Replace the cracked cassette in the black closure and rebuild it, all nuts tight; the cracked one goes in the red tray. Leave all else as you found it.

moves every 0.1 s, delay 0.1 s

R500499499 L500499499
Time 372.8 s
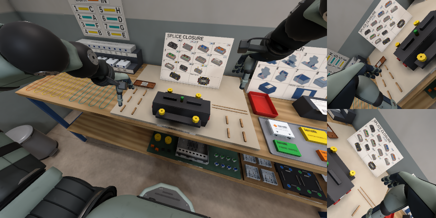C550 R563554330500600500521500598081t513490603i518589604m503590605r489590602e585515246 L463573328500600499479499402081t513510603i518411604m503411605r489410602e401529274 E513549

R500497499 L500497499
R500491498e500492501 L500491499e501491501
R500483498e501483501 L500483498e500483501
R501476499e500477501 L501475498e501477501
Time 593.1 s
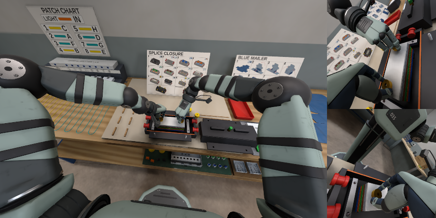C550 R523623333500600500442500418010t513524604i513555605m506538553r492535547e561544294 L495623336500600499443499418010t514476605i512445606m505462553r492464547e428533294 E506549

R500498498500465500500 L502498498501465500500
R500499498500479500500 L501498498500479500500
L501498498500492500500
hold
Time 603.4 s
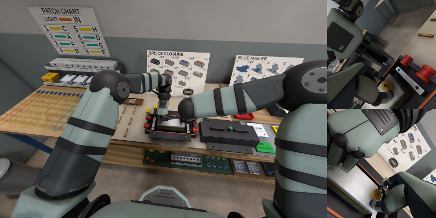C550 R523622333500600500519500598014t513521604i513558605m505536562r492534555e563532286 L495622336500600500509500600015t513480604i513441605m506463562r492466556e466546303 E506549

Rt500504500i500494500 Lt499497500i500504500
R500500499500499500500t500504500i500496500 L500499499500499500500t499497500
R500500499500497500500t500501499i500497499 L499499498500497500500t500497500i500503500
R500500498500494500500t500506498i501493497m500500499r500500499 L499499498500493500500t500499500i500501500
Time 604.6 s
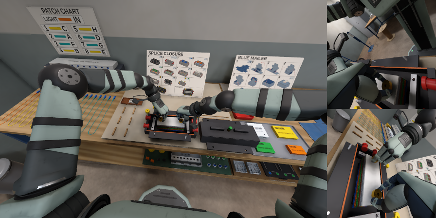C550 R523622333500600500416501554009t513524604i513555605m506537556r492534550e592542281 L495622336500600499414500551010t512476604i514445605m506463556r492466551e433542302 E506549

R500499499500448501500 L499498499501453500500t503488496m500500498r500500498
R500499499500448501500 L499498499500453500500t504488497i501512496m500500498
R500500499500449500500m500501498r500501499 L499498499500453499500
R499499498500450500500 L499499499500454499500m500499498r500499498e486497492
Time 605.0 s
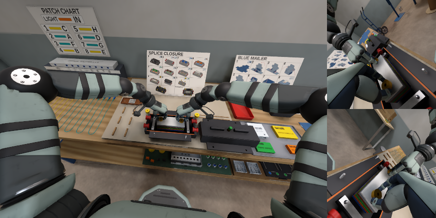C550 R523622334500600500400500491009t513524604i513555605m506537554r492534549e587544285 L495622336500600500400500494009t513476604i513445605m506463554r492466549e423541298 E506549

R499499498500456500500 L499499499500459500500
R499499498500465500500r500501499 L500500499500467500500
R500499499500479500500 L501499498501481500500t500489497r500499499
L501499498
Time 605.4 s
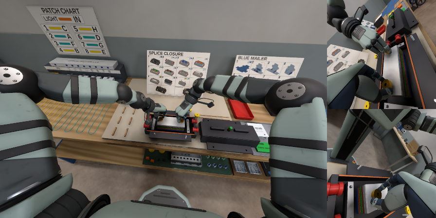C550 R523622333500600500421500438010t513524604i513554605m506538552r492535548e571544292 L495622336500600500418500443009t515476604i513445605m506462553r492465548e420539295 E506549

hold
hold
R500498498 L500498499
R500496498 L500497499
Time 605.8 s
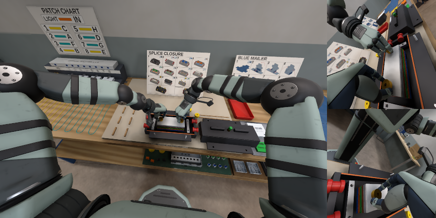C550 R523622334500600500423500436010t513524604i513554605m506538552r492535547e569544292 L495622336500600500419500442010t514476604i513445605m506462553r492464547e420538295 E506549

R500495499 L500495499
R500495499 L500494499t499489497
R500495499 L500495499
R500495498 L500496499
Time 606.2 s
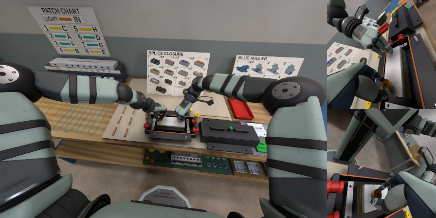C550 R523621334500600500423500436010t512524604i513554605m506538552r492535547e569543292 L495621336500600500419500442010t514476604i513445605m506462553r492464547e420537294 E506549

L500497499
hold
hold
hold
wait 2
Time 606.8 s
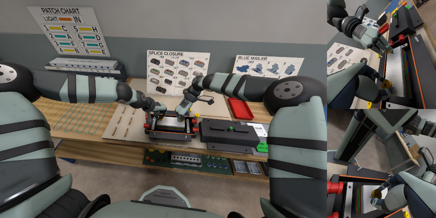C550 R523620333500600500423500436010t512524604i513554605m506538552r492535547e569543292 L495620336500600500419500442010t513476604i513445605m506462553r492464547e420537294 E506549

R501499499
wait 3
R501497503500502500500 L501497503500502500500
R501496509500505500500 L502495509500505500500
R502496522500511500500 L504495522500511500500
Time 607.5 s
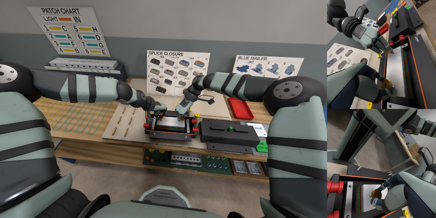C550 R523619335500600500422500438010t512524604i513554605m506538552r492535547e569543292 L495619337500600500417500444010t513476604i513445605m506462553r492464547e420537294 E506549

R502496534500517500500 L507497534500517500500
R503498543500521500500 L509498543500521500500
R503501546501523500500 L509500546500523500500
R504508541501525500500 L508508541500524500500
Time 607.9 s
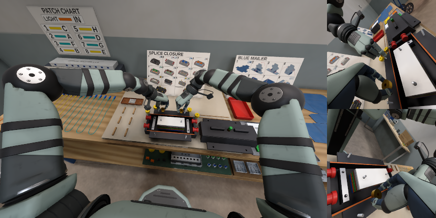C550 R524618350500600499409500459010t512524604i513554605m506538552r492535547e568549295 L498618352500600500406500466010t513476604i513445605m506462553r492464547e426540299 E506549

R503516533501525500500 L506517533501524500500
R502528522500524500500 L505529521501523500500
R501537512500521500500 L503537512501522500500
R500536505501516500500 L501536506500517500500
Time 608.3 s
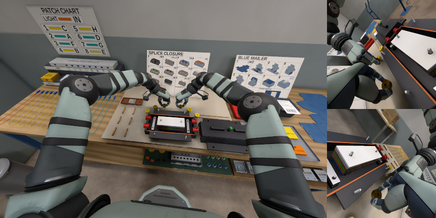C550 R524629363500600499400500496010t512524604i513554605m506538552r492535547e566562299 L500630365500600500400500504010t513476604i513445605m506462553r492464547e443557309 E506549

R501528502501511499500 L500528503500510500500
R500517500 L500517500501504500500
R500509498501502500500 L500509498
L499503498
